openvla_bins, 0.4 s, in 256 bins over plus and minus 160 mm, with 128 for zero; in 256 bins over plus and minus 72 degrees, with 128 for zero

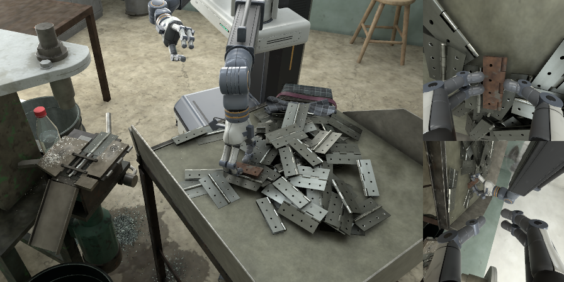R -79 -265 1137, 40 67 -62, 35 -74 -57, 26, tips 0 -22 146, 12 21 147, -12 21 147. L 78 72 1019, 10 87 48, 57 -44 70, 29, tips 0 24 129, 12 -22 130, -12 -22 130. Camera 731, 0 -76 -65

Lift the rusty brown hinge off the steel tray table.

128 128 128 128 128 128 54 128 128 128 128 128 128 128 128 128 114 117 134 130 128 132 28 128 126 127 128 129 128 128 130 128
